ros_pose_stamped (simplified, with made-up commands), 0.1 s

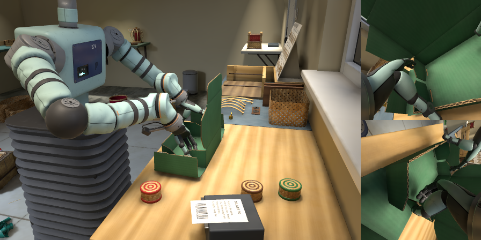R 504 -112 840, 47 -28 -84, 15 96 -24, 20, tips 13 23 104, 17 56 105, 4 55 105. L 473 82 858, 3 1 -100, -97 -26 -3, 81, tips 12 29 91, 18 -108 91, 3 -108 93. Base. Camera 702 -930 1279, -25 90 -35, 96 26 -2
right_pose: {position: {x: 0.5038, y: -0.1120, z: 0.8402}, orientation: {x: 0.045, y: 0.957, z: -0.136, w: 0.252}}
right_gripper: {position: 0.0196}
right_thumb: {thumb_x: 0.0129, thumb_y: 0.0231, thumb_z: 0.1042}
right_index: {index_x: 0.0175, index_y: 0.0555, index_z: 0.1051}
right_middle: {middle_x: 0.0037, middle_y: 0.0551, middle_z: 0.1054}
left_pose: {position: {x: 0.4727, y: 0.0823, z: 0.8577}, orientation: {x: -0.793, y: 0.609, z: -0.009, w: 0.011}}
left_gripper: {position: 0.0806}
left_thumb: {thumb_x: 0.0121, thumb_y: 0.0290, thumb_z: 0.0912}
left_index: {index_x: 0.0177, index_y: -0.1083, index_z: 0.0913}
left_middle: {middle_x: 0.0033, middle_y: -0.1076, middle_z: 0.0926}
base: {forward: 0.0000, left: 0.0000, turn_left: 0.000}

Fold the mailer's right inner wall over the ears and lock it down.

right_pose: {position: {x: 0.5037, y: -0.1124, z: 0.8436}, orientation: {x: 0.045, y: 0.957, z: -0.136, w: 0.251}}
right_gripper: {position: 0.0234}
right_thumb: {thumb_x: 0.0129, thumb_y: 0.0201, thumb_z: 0.1042}
right_index: {index_x: 0.0175, index_y: 0.0585, index_z: 0.1051}
right_middle: {middle_x: 0.0037, middle_y: 0.0581, middle_z: 0.1054}
left_pose: {position: {x: 0.4733, y: 0.0831, z: 0.8518}, orientation: {x: -0.794, y: 0.608, z: -0.005, w: 0.009}}
left_thumb: {thumb_x: 0.0131, thumb_y: 0.0290, thumb_z: 0.0912}
left_index: {index_x: 0.0177, index_y: -0.1073, index_z: 0.0923}
left_middle: {middle_x: 0.0039, middle_y: -0.1075, middle_z: 0.0926}
base: {forward: 0.0001, left: 0.0000, turn_left: 0.000}
